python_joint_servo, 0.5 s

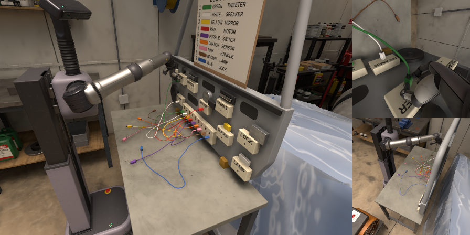R joints 107 -15 71 28 -69 -58 -71, 664 139 299, 66 -30 -69, -2 91 -42, 4, tips 18 27 90, 15 49 92, 6 38 52, -8 36 47. Torso joints 807. Base. Camera 177 -978 673, 34 81 -48, 93 -37 3
arm.servo_j([1.874, -0.254, 1.246, 0.482, -1.205, -1.019, -1.235])
arm.gripper.move(0.004)
arm.move_thumb(0.018, 0.027, 0.090)
arm.move_index(0.015, 0.049, 0.092)
arm.move_middle(0.006, 0.038, 0.052)
arm.move_ring(-0.008, 0.036, 0.047)
torso.move(0.807)
base.move(0.000, 0.000, 0.000)

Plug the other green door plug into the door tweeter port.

arm.servo_j([1.815, -0.353, 1.267, 0.242, -1.183, -1.062, -1.368])
arm.gripper.move(0.000)
arm.move_thumb(0.016, 0.049, 0.076)
arm.move_index(0.020, 0.028, 0.075)
